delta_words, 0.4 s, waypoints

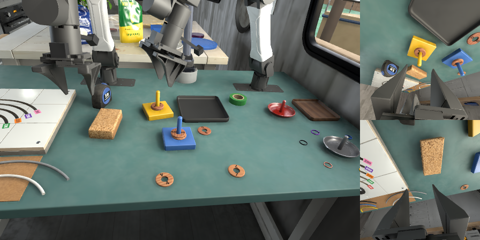R -225 266 506, 2 97 -23, 100 -1 6, 58. L -20 281 640, -34 91 -24, 53 -2 -84, 58. Camera 391, 4 55 83, 100 -7 0

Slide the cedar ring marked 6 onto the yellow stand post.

R right 1 ccw 1 close 1 L right 26 up 52 away 18 tipnear 2 tipleft 3
